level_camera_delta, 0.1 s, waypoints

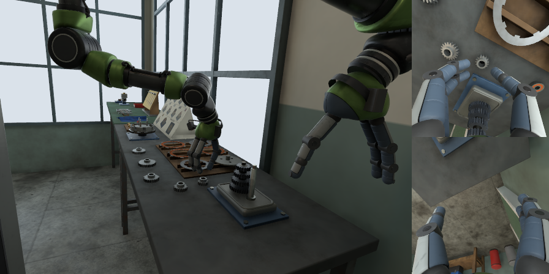R 226 130 354, 0 100 0, 100 0 7, 126, tips 0 -75 146, 12 74 147, -12 74 147. L 10 260 678, -7 99 -7, 69 10 72, 37, tips 0 27 145, 12 -27 147, -12 -27 147. Base. Camera 319, 1 24 97, 100 -6 0

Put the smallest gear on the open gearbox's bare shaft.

R500500500500500500500 L501516499500500499501t500501501i500500500m500500500 B500500500
